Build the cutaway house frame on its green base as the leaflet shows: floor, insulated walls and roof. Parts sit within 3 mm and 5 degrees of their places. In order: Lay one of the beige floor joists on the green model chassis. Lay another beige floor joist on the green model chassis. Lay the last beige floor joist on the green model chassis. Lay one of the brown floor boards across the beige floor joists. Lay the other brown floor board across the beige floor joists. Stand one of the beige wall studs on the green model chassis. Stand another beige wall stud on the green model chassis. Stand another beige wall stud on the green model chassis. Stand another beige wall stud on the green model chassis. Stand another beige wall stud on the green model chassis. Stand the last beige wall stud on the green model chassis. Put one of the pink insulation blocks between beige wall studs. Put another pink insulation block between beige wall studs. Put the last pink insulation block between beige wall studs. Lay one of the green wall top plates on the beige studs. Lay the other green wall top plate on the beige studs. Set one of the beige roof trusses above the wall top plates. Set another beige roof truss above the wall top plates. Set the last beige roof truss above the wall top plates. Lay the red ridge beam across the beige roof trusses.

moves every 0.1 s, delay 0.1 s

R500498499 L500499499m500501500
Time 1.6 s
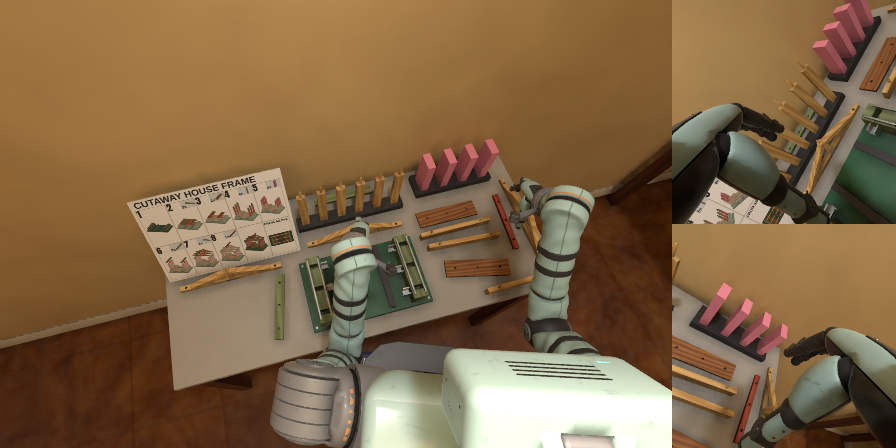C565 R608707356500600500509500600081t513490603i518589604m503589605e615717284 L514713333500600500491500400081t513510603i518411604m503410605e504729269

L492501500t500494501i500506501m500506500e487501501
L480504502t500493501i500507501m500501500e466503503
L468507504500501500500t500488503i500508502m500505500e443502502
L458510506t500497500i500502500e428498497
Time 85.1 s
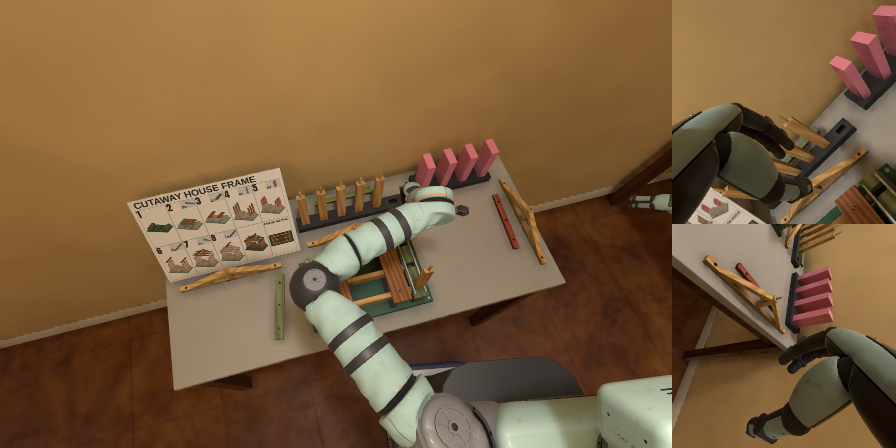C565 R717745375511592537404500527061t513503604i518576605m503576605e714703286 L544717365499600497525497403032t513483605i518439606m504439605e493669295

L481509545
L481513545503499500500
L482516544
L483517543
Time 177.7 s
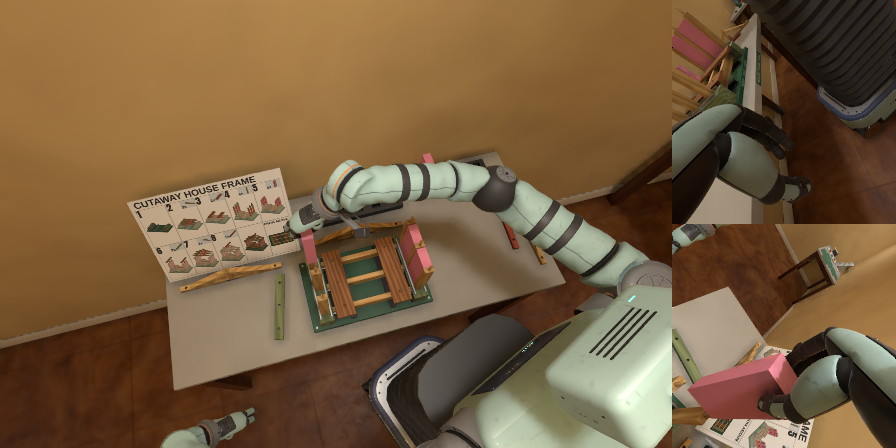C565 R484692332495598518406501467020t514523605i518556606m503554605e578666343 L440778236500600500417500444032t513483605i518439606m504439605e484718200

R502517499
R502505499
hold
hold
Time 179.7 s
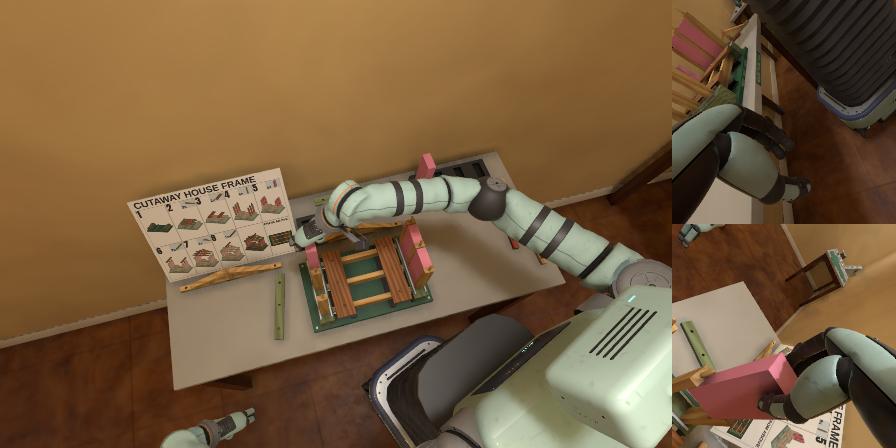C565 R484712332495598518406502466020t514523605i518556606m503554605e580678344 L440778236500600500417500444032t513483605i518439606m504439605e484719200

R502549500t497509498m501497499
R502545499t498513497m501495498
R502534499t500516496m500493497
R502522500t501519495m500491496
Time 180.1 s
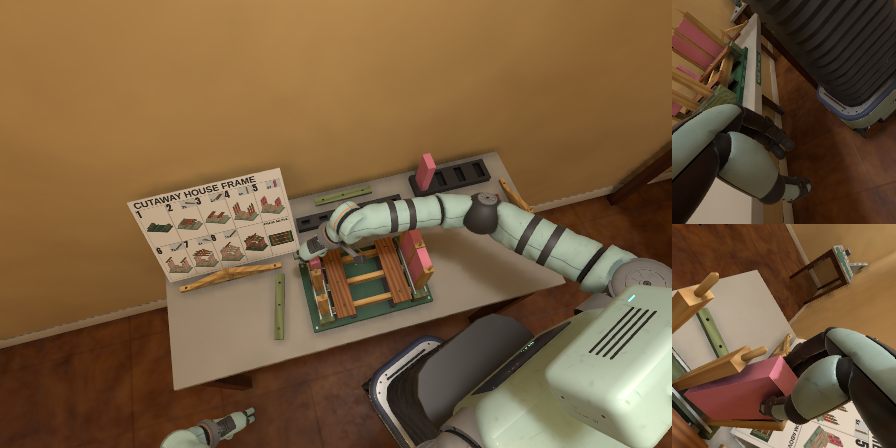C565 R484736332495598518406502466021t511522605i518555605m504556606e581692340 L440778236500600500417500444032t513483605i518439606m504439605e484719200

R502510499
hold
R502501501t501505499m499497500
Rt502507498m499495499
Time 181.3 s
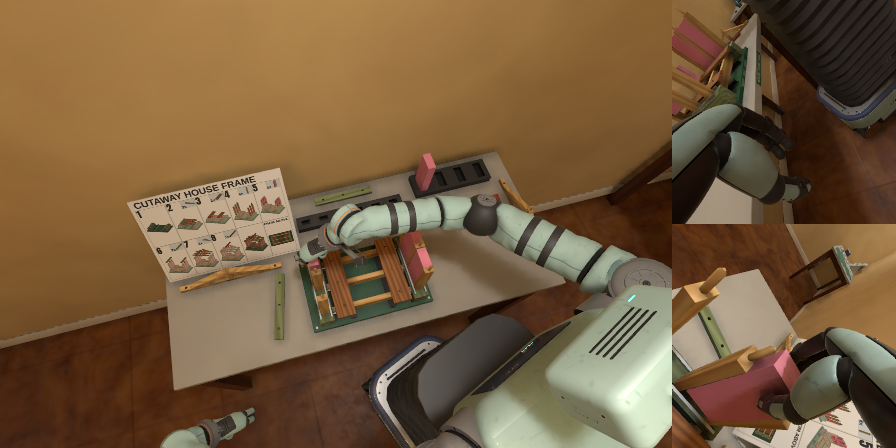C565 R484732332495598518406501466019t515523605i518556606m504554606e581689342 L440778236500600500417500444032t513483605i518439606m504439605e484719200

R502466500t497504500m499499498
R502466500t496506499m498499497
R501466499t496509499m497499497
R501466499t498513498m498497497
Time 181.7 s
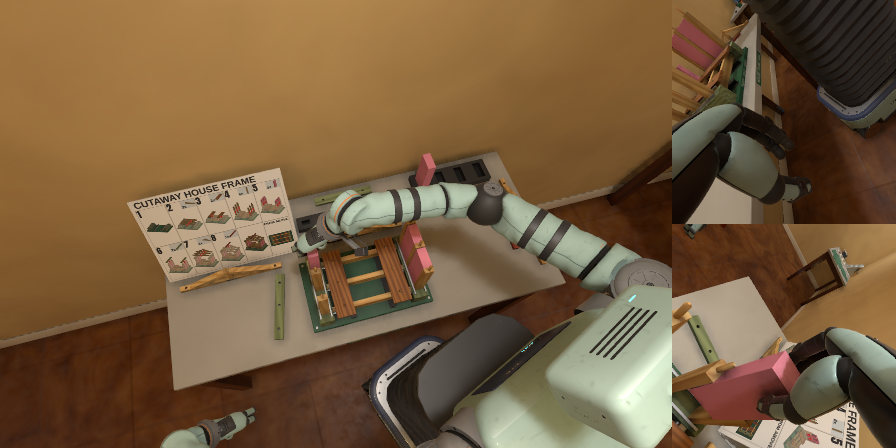C565 R484716332495598518406501466021t512521605i518555605m503555605e580678344 L440778236500600500417500444032t513483605i518439606m504439605e484718200

R502466500t500517497m500495498
R502468500t502519495m502493499
R502472500
R502483500t500503498m502496501
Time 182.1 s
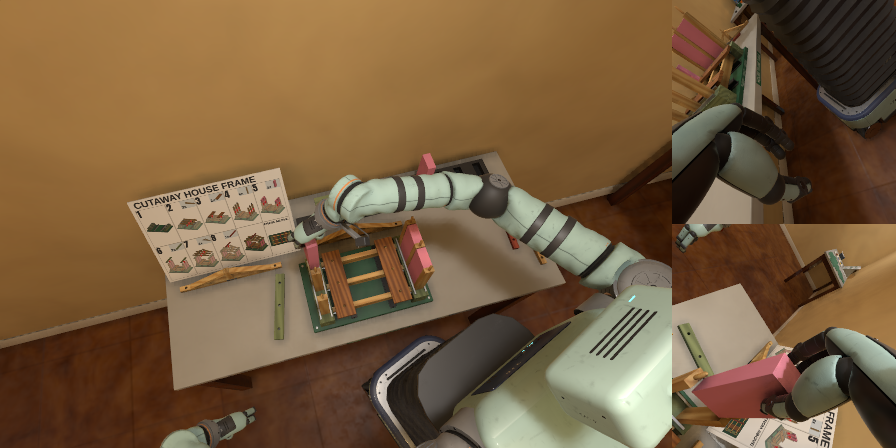C565 R484702332495598518406501466020t511524606i518556606m502556605e579671344 L440778236500600500417500444032t513483605i518439606m504439605e484718200

Rt500504497m503493500
Rt501506496m503490499
Rt502511495m502489497
R502498499t503515495m500489495
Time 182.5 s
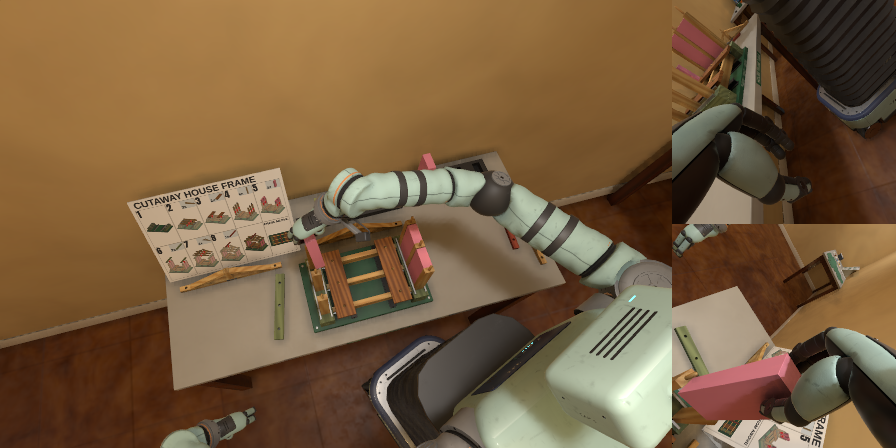C565 R484699332495598518406502466021t511520604i518554605m506554607e579670344 L440778236500600500417500444032t513483605i518439606m504439605e484718200

Rt503520495m498492495
hold
hold
hold
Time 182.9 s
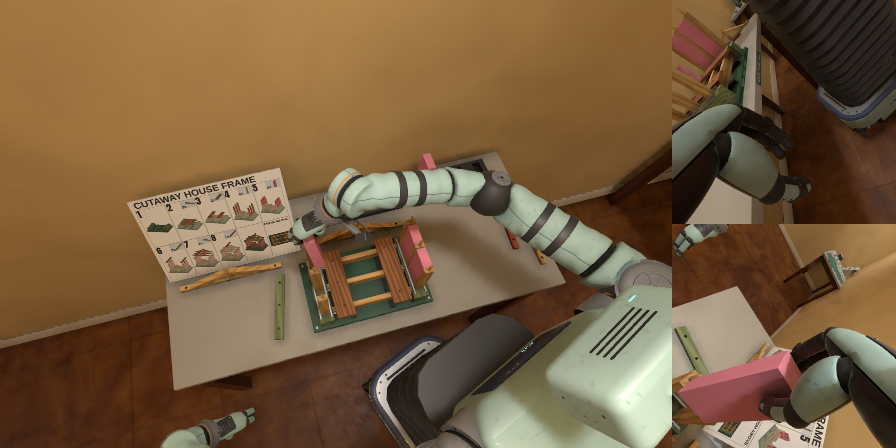C565 R484699332495598518406502466020t513523604i518555606m504554606e579670344 L440778236500600500417500444032t513483605i518439606m504439605e484718200

R502501501501500505500m499497498
R502502501502501510500m499496498
R502501500501501508500i500493498m499494497
Rt501515495i500491498m500490496
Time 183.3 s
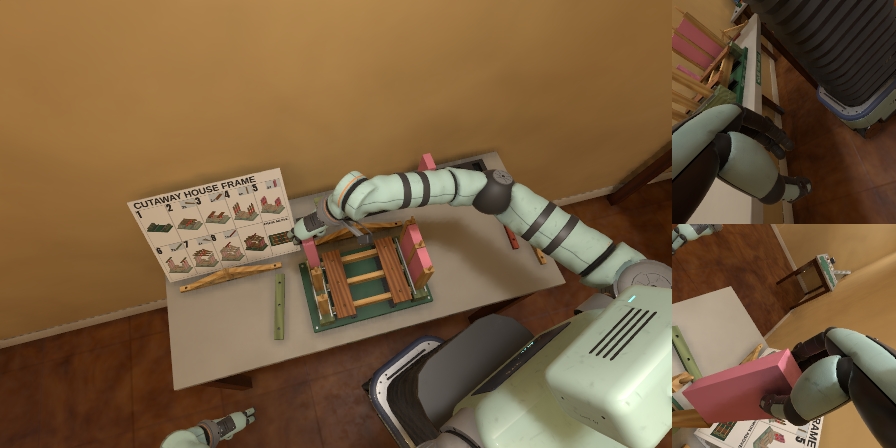C565 R484700333487597520406494467020t513525604i518558606m503557606e582673347 L440778236500600500417500444032t513483605i518439606m504439605e484718200

hold
Rm501490496
hold
hold
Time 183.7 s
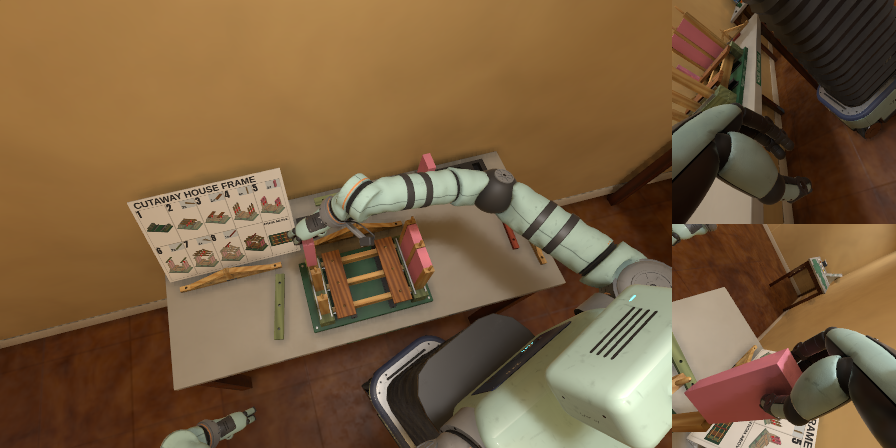C565 R484700333486597520406493467020t513524604i518557606m502556606e582674347 L440778236500600500417500444032t513483605i518439606m504439605e484718200

hold
R503498500499498499500
R504499500497496498500
R503499499497497498500
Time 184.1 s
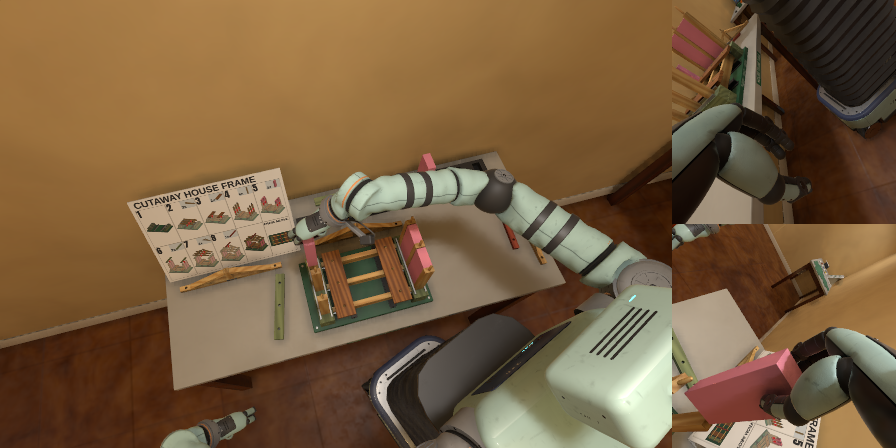C565 R484700333486597518407493465020t513524604i518557606m503556606e582674347 L440778236500600500417500444032t513483605i518439606m504439605e484718200

hold
hold
R502501500
R502504500
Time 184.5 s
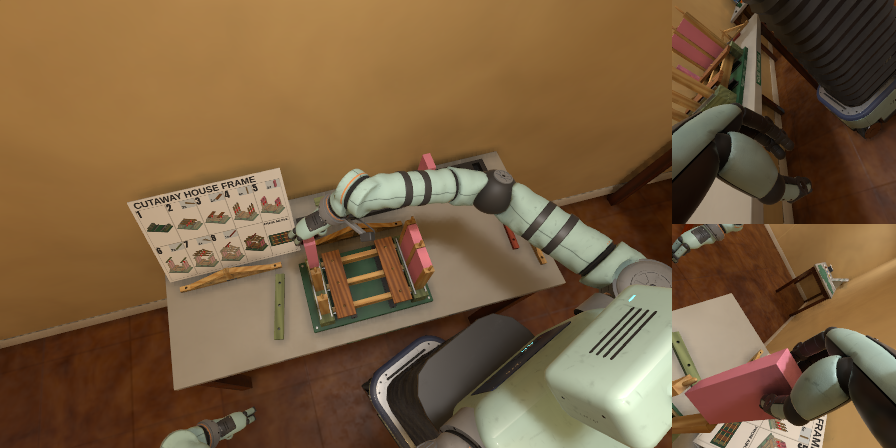C565 R484701332488598516407494464020t513524604i518557606m503556605e582674347 L440778236500600500417500444032t513483605i518439606m504439605e484718200

R502509499
R502515499
R502526500
R502537500
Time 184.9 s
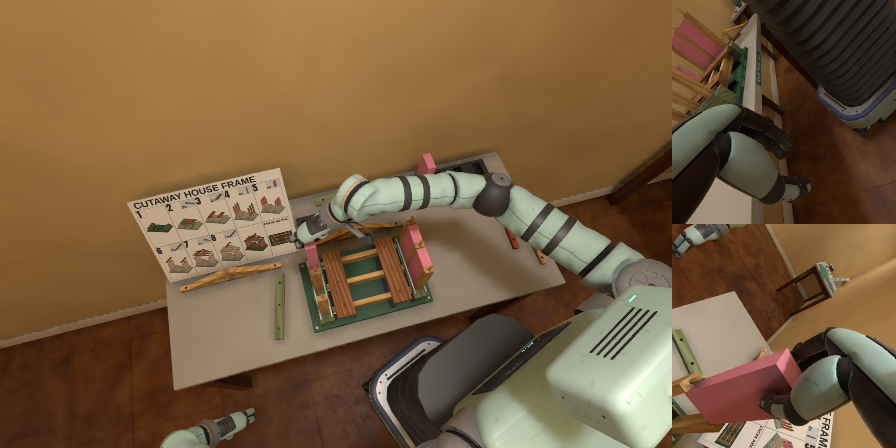C565 R484709332488598516407494464020t514524604i518557606m503556605e582679346 L440778236500600500417500444032t513483605i518439606m504439605e484718200

R502544499
R502548499
R502549499
R502545500e500521492
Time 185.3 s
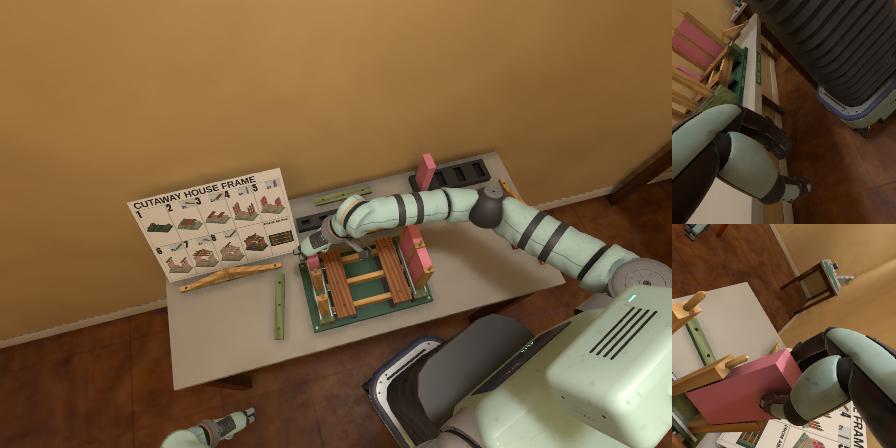C565 R484731332488598516407494464020t514524604i518557606m503556605e584691344 L440778236500600500417500444032t513483605i518439606m504439605e484718200

R502534500
R502522499
R502510499
hold
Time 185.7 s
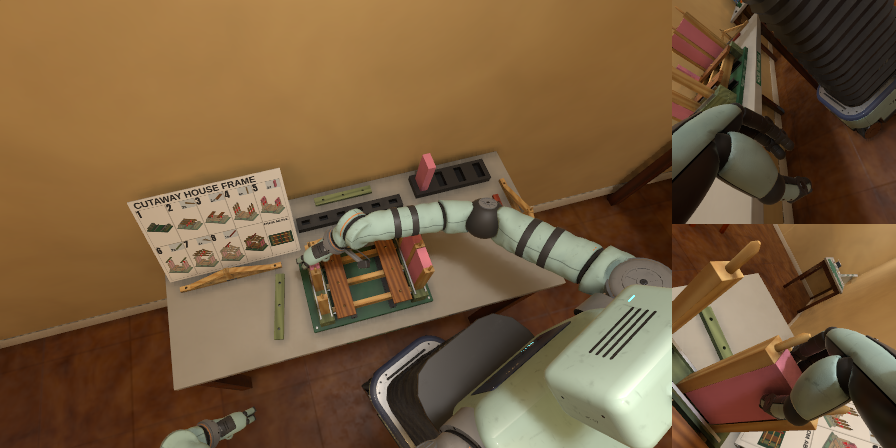C565 R484742332488598516407494464020t514524604i518557606m503556605e584696342 L440778236500600500417500444032t513483605i518439606m504439605e484719200

hold
R502498500
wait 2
R501499500t500512497i500493499m500493498
Rt500504499i500498499m500498499
R502498499t500499500i500501500m500501500
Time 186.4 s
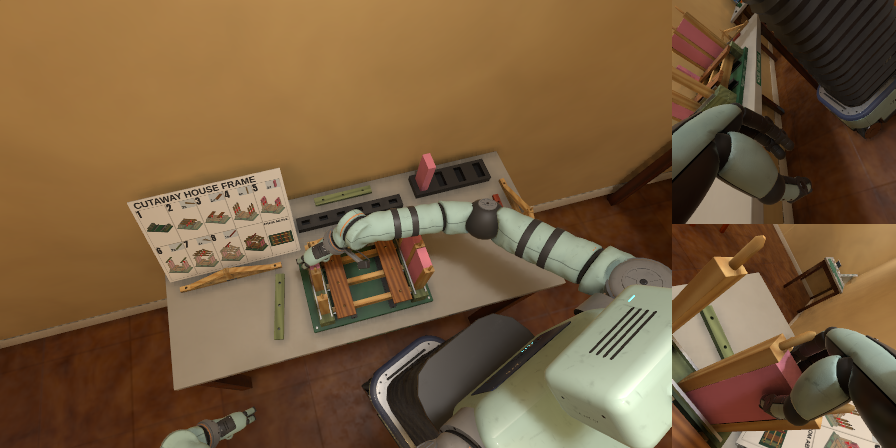C565 R484742333488598516407494464020t514523604i518557606m502556606e584696342 L440778236500600500417500444032t513483605i518439606m504439605e484719200

Rt500499500i500502500
Rt500499500i500502500m500502500
R502498500t500498500i500502500m500502500
Rt500494500i500505500m500506500
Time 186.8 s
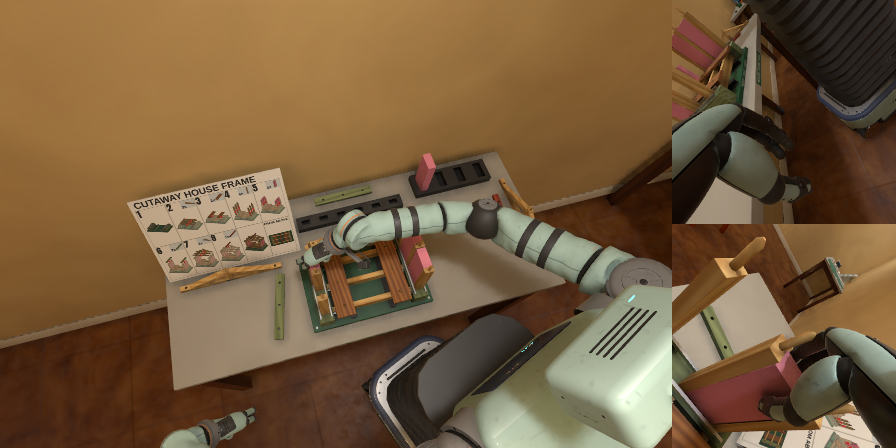C565 R485742332488598516407494464024t514522604i518559606m502558606e584696342 L440778236500600500417500444032t513483605i518439606m504439605e484719200

R502496500t500491500i500508499m501508499
R502484499t499492500i500506499
R502470500
R504460502m500502500
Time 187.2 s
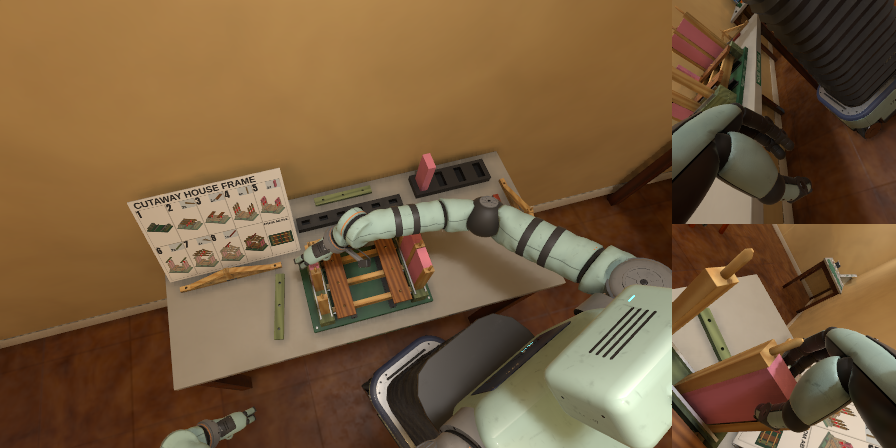C565 R485736333487598516407494464040t513513604i518566605m503566605e584693344 L440778236500600500417500444032t513483605i518439606m504439605e484719200

R508457506
R521473519501501499500
R533493531
R539502537500501499500i500499500
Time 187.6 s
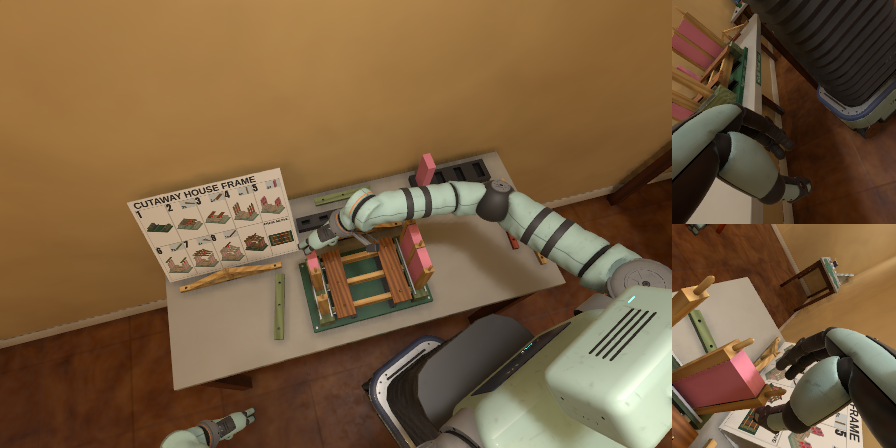C565 R493725340488598517407495465042t513512604i518567605m503566605e592689352 L439778236500600500417500444032t513483605i518439606m504439605e484719200

R540504538
R540505537500501499500
R540506537500502499500
R539506537
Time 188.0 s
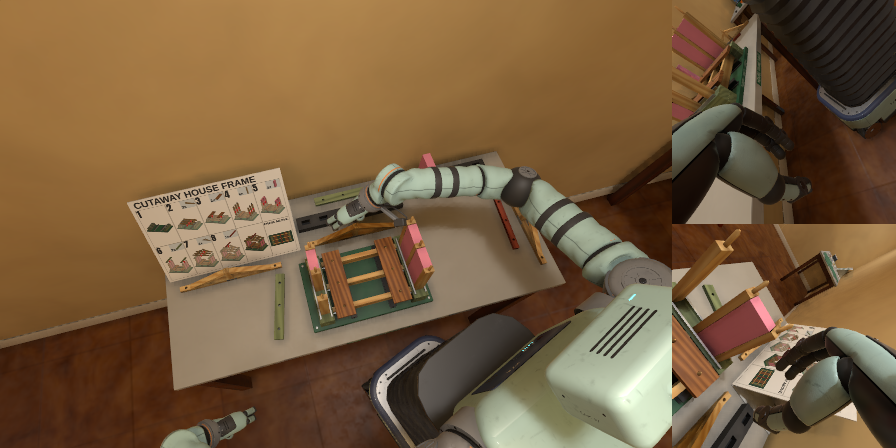C565 R510727358489598518406495467041t513512604i518566605m503566605e609691361 L440778236500600500417500444032t513483605i518439606m504439605e484718200

R539506537500501499500
R540506537500501498500
R539506537500502498500
R539506537
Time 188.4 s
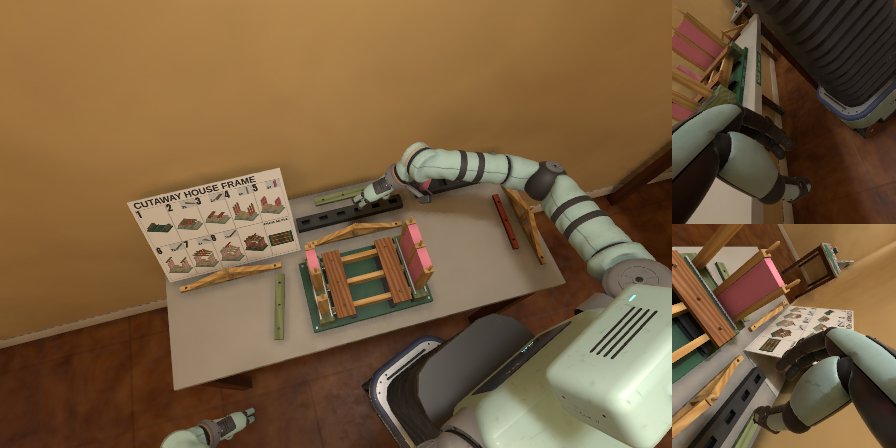C565 R524730372491598518405497468041t513512604i518566605m503566605e620692364 L440778236500600500417500444032t513483605i518439606m504439605e484718200

R539505537500501499500
R539505536501501499500
R539505536501502499500
R538505537
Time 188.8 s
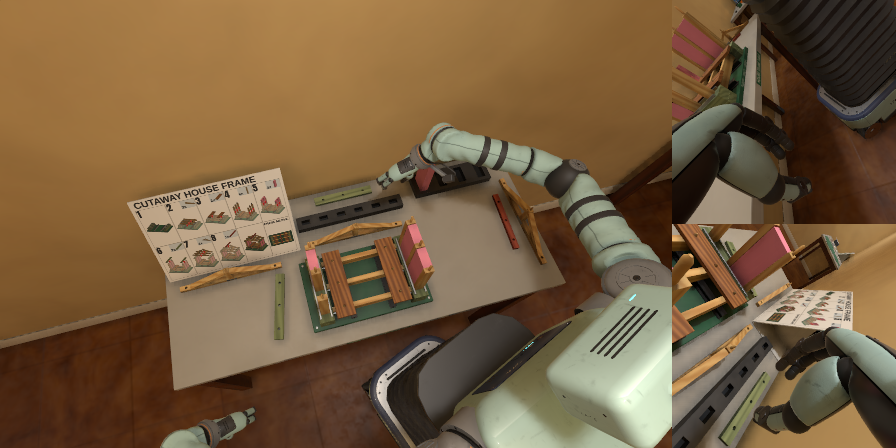C565 R541733389492598518405498470041t513512604i518566605m503566605e633693365 L440778236500600500417500444032t513483605i518439606m504439605e484718200

R538506537500501499500
R539506536500502499500
R539507536
R538507536501501499500
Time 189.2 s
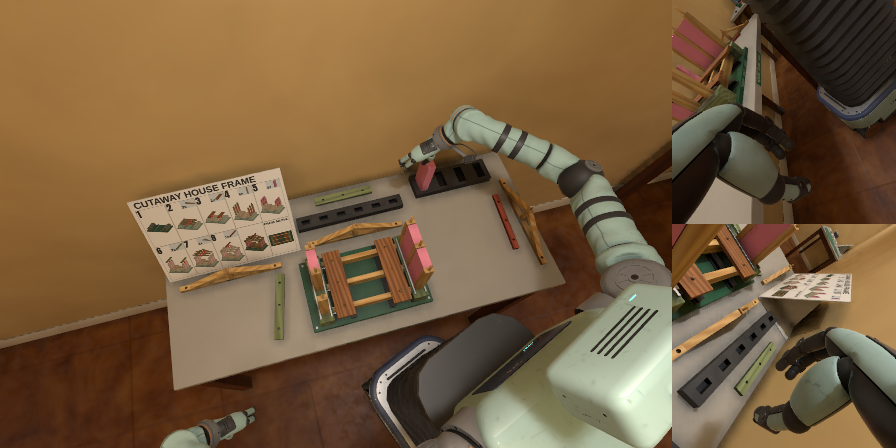C565 R560736408493598518404499472041t513512604i518566605m503566605e642693365 L440778236500600500417500444032t513483605i518439606m504439605e484718200

R535508533501502499500
R525515523
R512520511
R504514503501500499500
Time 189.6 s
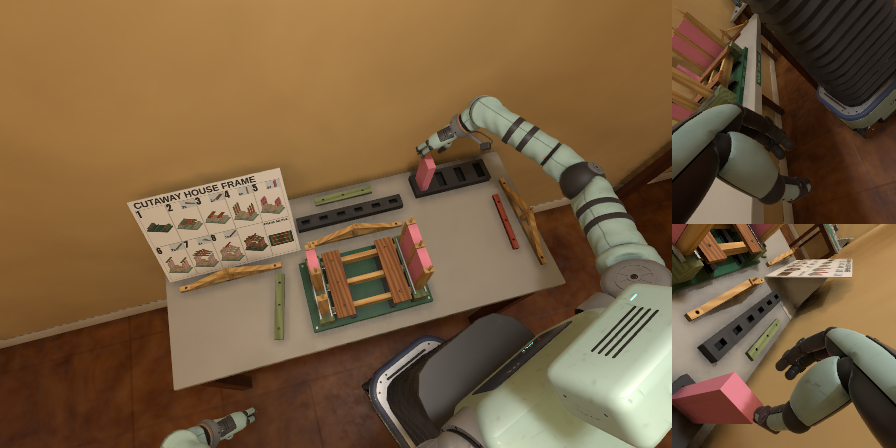C565 R570743419494598519404499473041t513512604i518566605m503566605e642695364 L440778236500600500417500444032t513483605i518439606m504439605e484718200

hold
hold
hold
hold
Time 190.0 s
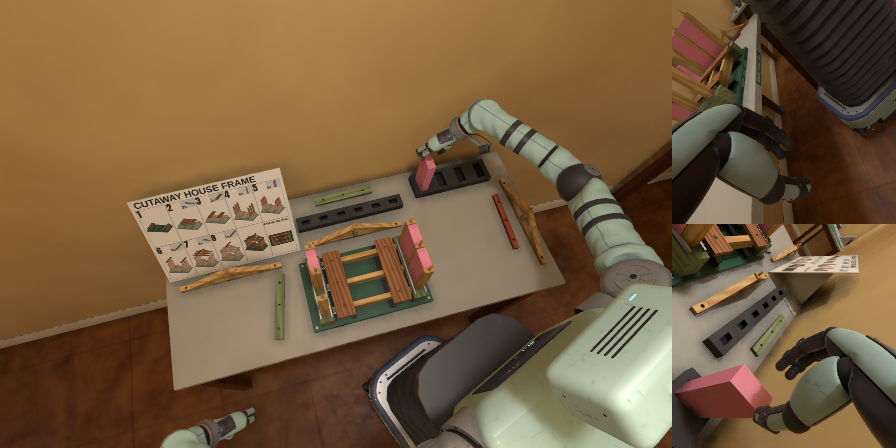C565 R571745419495598520404500473041t513512604i518566605m503566605e641696364 L440778236500600500417500444032t513483605i518439606m504439605e484718200

hold
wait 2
R500498499
hold
hold
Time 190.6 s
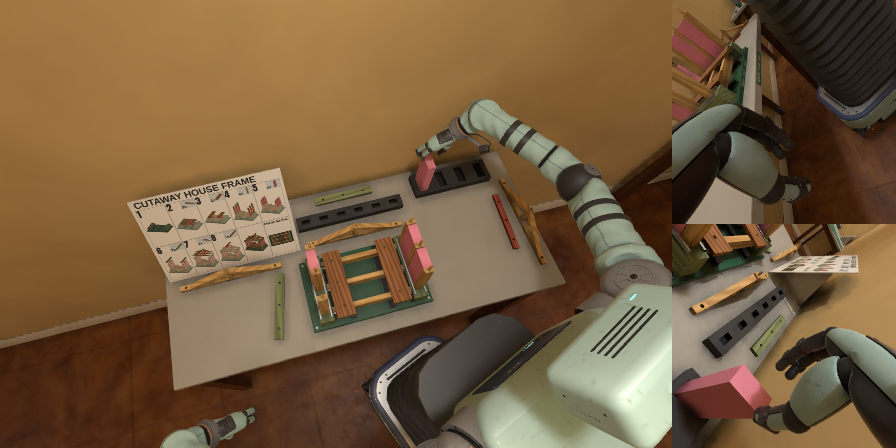C565 R570744419495598520404500473041t513512604i518566605m503566605e641696364 L440778236500600500417500444032t513483605i518439606m504439605e484718200

R501499499
hold
R501505499
R501517499
R502525500
R502526500
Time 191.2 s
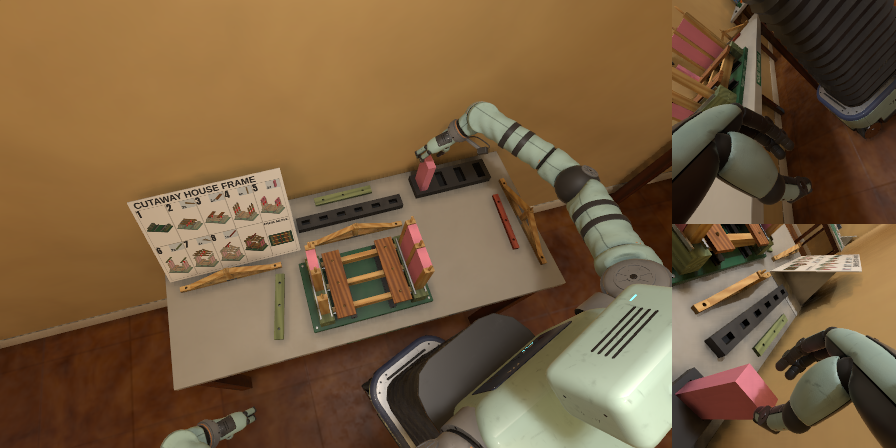C565 R570748419495598519404500473041t513512604i518566605m503566605e640698364 L440778236500600500417500444032t513483605i518439606m504439605e484718200

R501520499
R501508499
R502500499
hold
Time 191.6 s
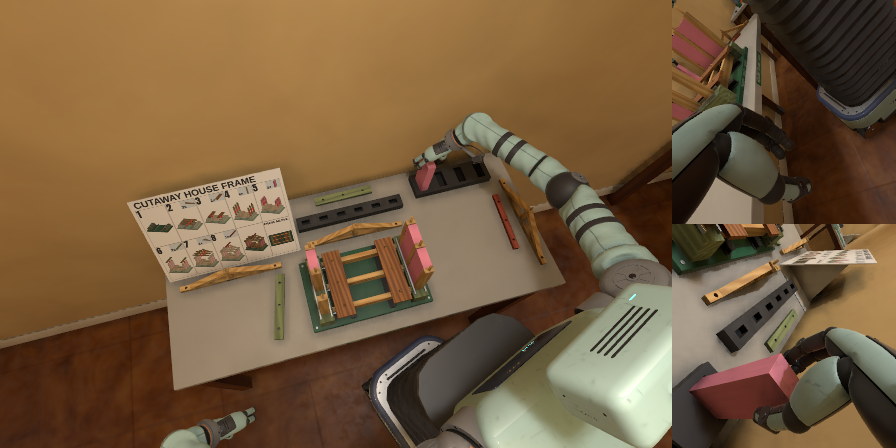C565 R570757419495598519404500473041t513512604i518566605m503566605e638702362 L440778236500600500417500444032t513483605i518439606m504439605e484718200

hold
Rt501512501i500491501m500491501
hold
Rt501511500i500490500m500490500
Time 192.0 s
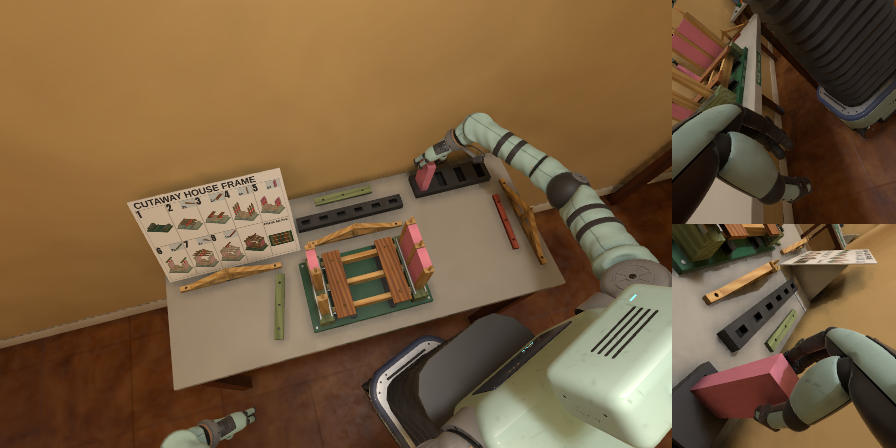C565 R570757419495598520404500473028t513520605i518560606m503561606e638702362 L440778236500600500417500444032t513483605i518439606m504439605e484718200

Ri500493499m500493499
Rt501504499i500494499
Rt501506499i499491498m501492499
Ri499489498m501491499
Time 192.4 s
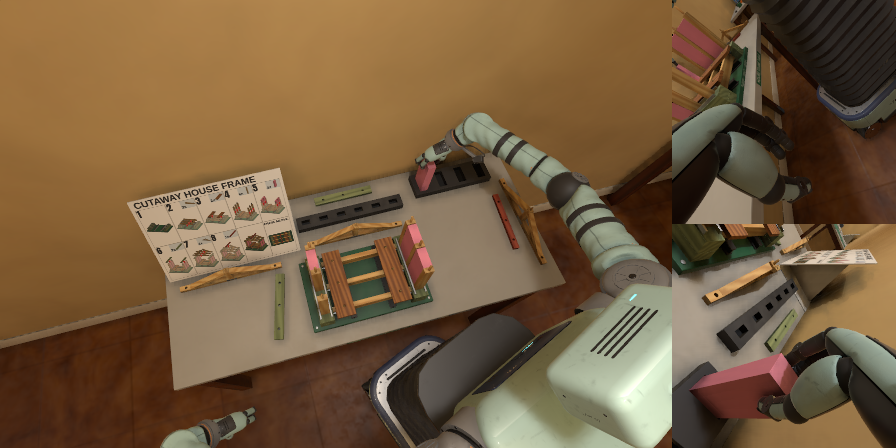C565 R570757419495598520404500473022t514521605i518556606m503556605e638702362 L440778236500600500417500444032t513483605i518439606m504439605e484718200

Ri499488497m501489498
Ri499488497m501490497
Ri499490496m501493496
hold
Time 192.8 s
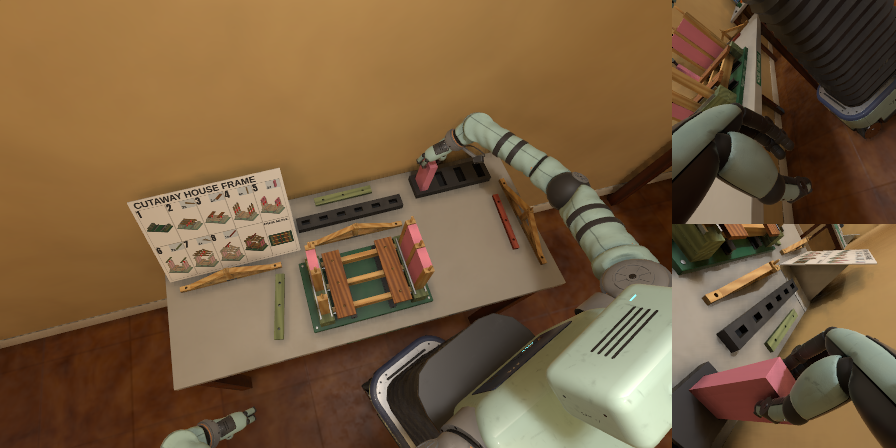C565 R570757419495598520404500473020t514517606i517550605m504550606e638702362 L440778236500600500417500444032t513483605i518439606m504439605e484718200

hold
R501484499e504491503
R499470497e509485506
R491465487
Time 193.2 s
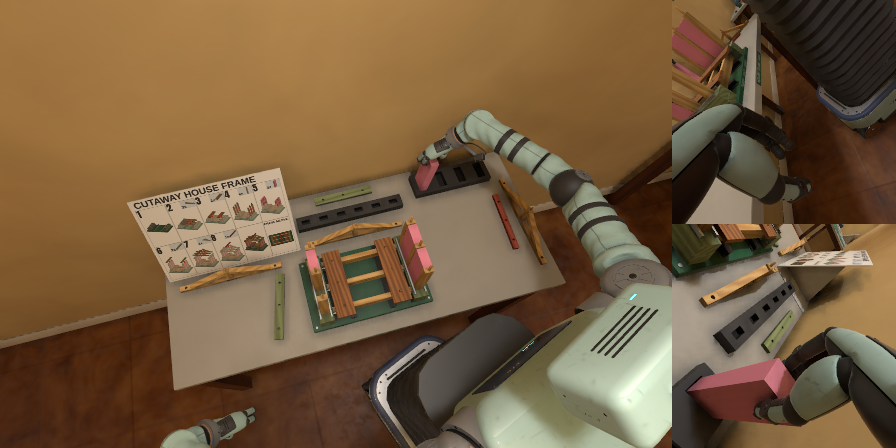C565 R570751419495598520404500474020t514516606i517549604m505549604e640698364 L440778236500600500417500444032t513483605i518439606m504439605e484718200

R483464476
R477465469
R473467466
R472469464
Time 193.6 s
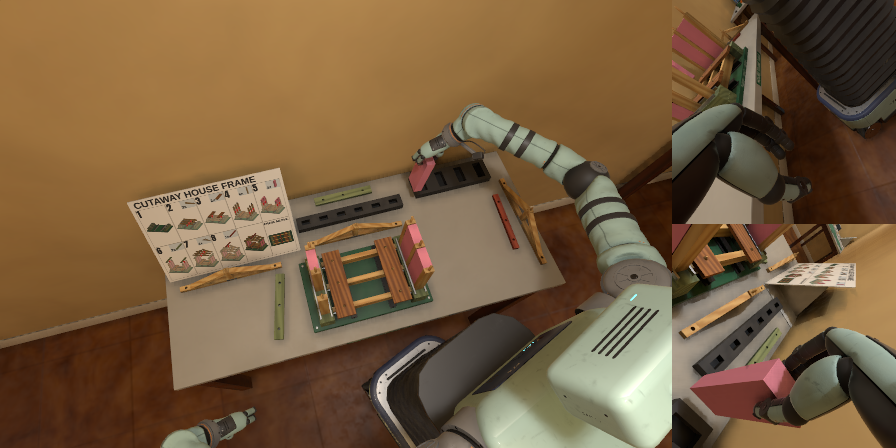C565 R560736406495598520404501474020t514516606i517549604m505549604e644692365 L440778236500600500417500444032t513483605i518439606m504439605e484718200

R472470463
R472471464
R472471464
R472471464
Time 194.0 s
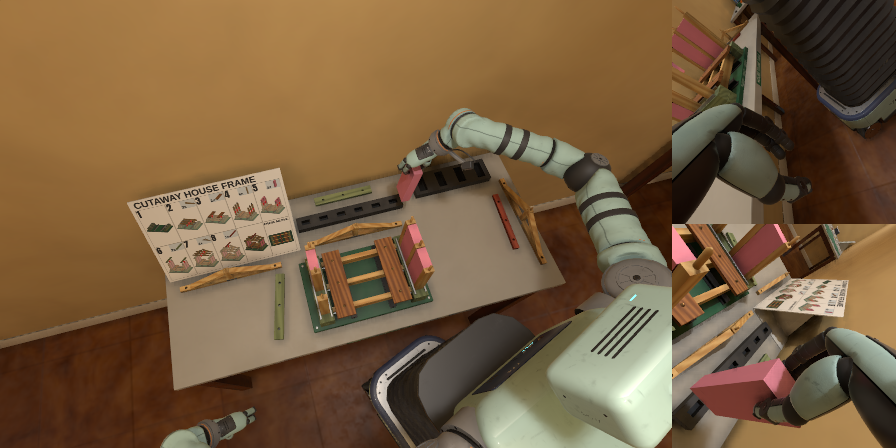C565 R548724390495598520404501474020t514516606i517549604m505549604e640687367 L440778236500600500417500444032t513483605i518439606m504439605e484718200

R472470464
R472471463
R472473463
R471474463
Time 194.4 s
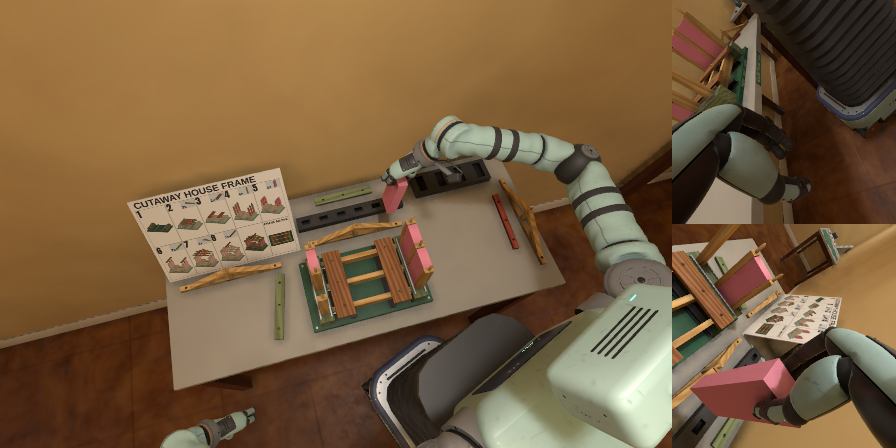C565 R536713376495598520404501474020t514516606i517549604m505549604e633682368 L440778236500600500417500444032t513483605i518439606m504439605e484718200

R471475462
R471478461
R470479461
R470480461
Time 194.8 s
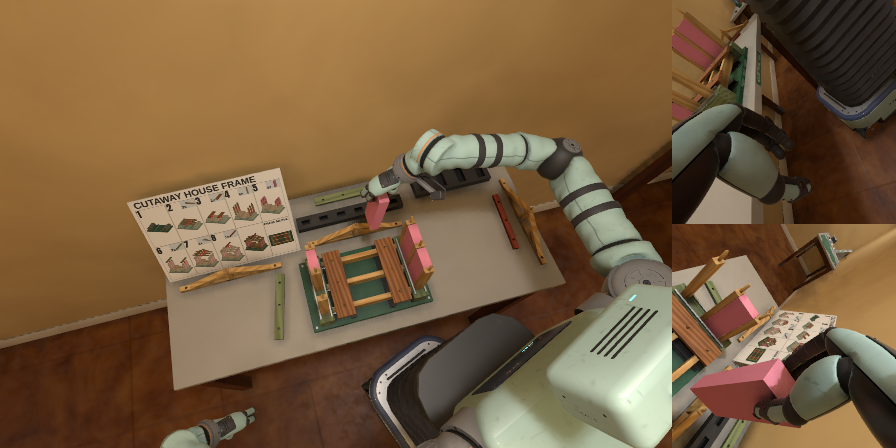C565 R523703358495598520404501474020t514516606i517549604m505549604e620675367 L440778236500600500417500444032t513483605i518439606m504439605e484718200

R470482460
R470482460
R470483460
R469483460
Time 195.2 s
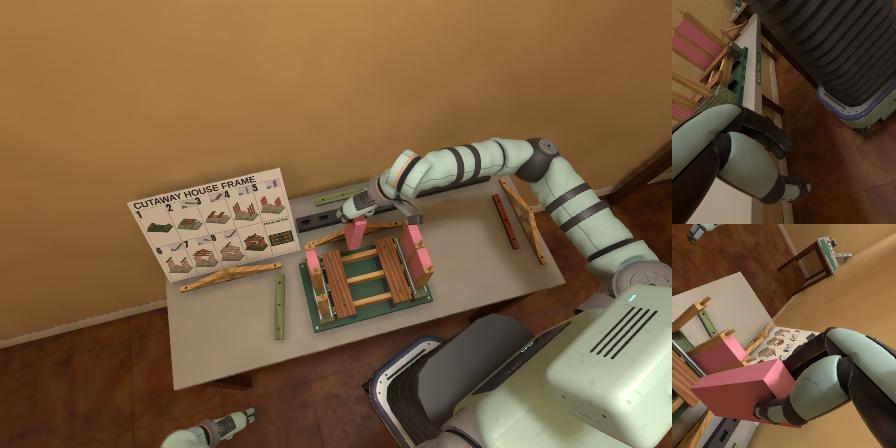C565 R507694338496598519404501474020t514516606i517549604m505549604e599666360 L440778236500600500417500444032t513483605i518439606m504439605e484718200

R469484460
R470484460
R471486461
R478495470
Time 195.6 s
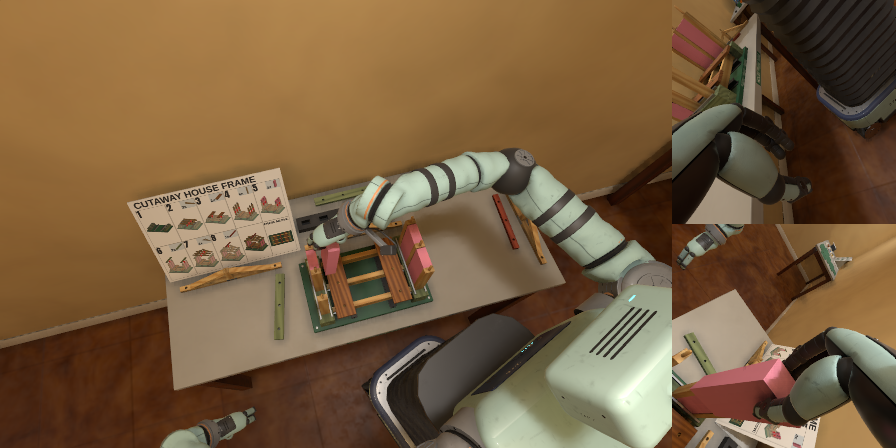C565 R492688320496598519404501473020t514516606i516549604m505549604e583660347 L440778236500600500417500444032t513483605i518439606m504439605e484718200

R487504481
R495505492
hold
hold
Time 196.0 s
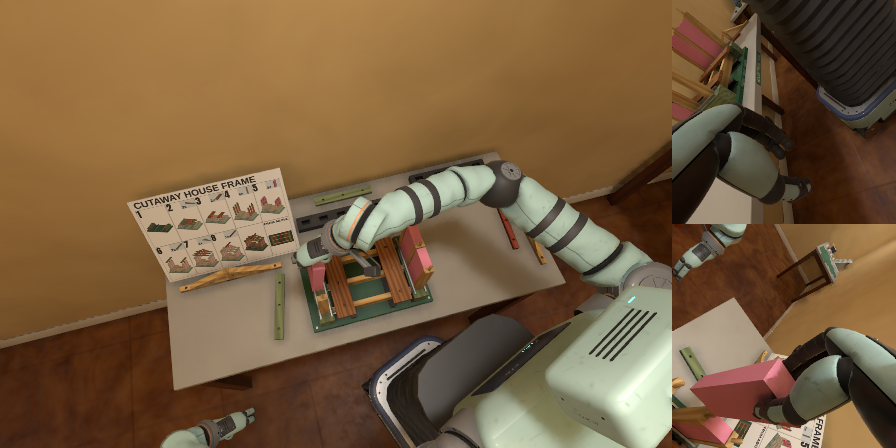C565 R488690315495598520404501473020t514516606i516549604m505549604e579660343 L440778236500600500417500444032t513483605i518439606m504439605e484718200

hold
hold
hold
hold
hold
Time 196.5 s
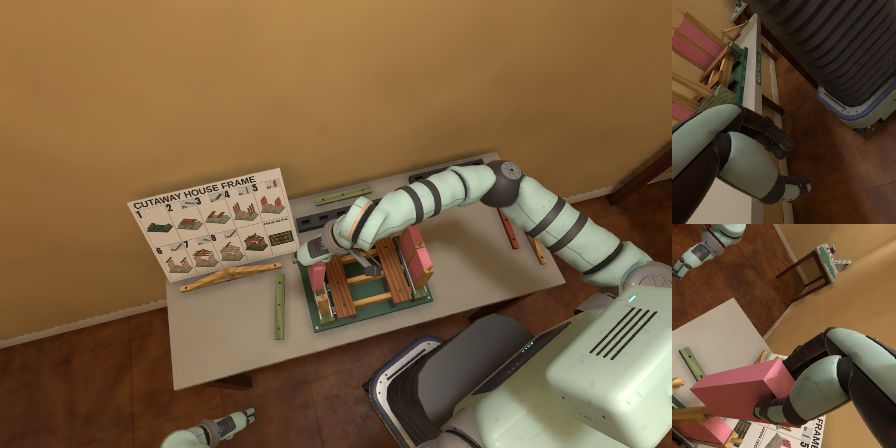C565 R488690315495598520404500473020t514516606i516549604m505549604e579660343 L440778236500600500417500444032t513483605i518439606m504439605e484718200

R503498501
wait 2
R502499499
hold
R500499499500499498500
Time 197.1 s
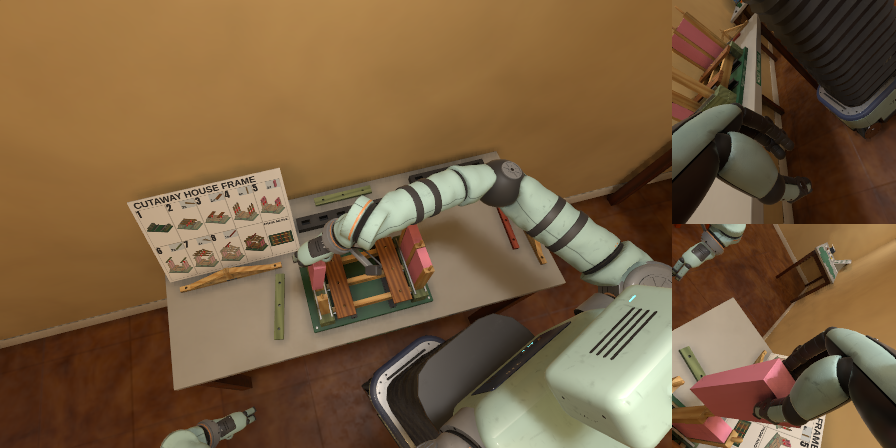C565 R489690315495598519404500473020t514516606i516549604m505549604e579660344 L440778236500600500417500444032t513483605i518439606m504439605e484718200

R496501498501498493500
R496510498501498492500
R499523498
R501523499500499499500
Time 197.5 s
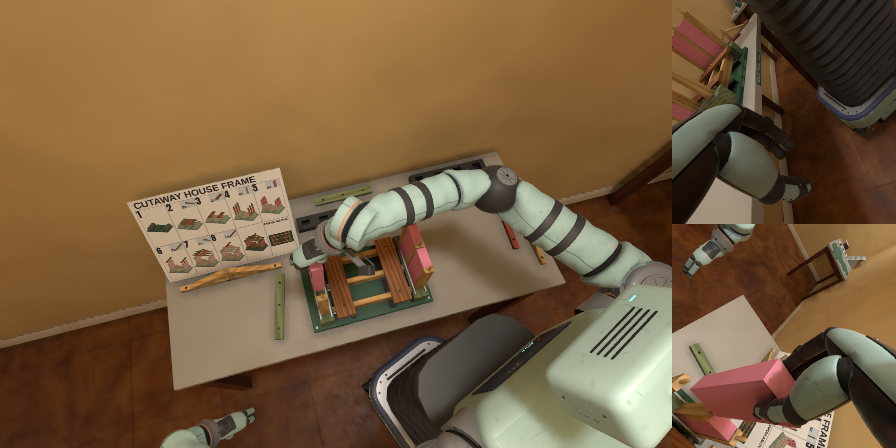C565 R487694315503598520405509471020t514516606i516549604m505549604e576662339 L439778236500600500417500444032t513483605i518439606m504439605e484718200

R502510500
R503501500
hold
hold
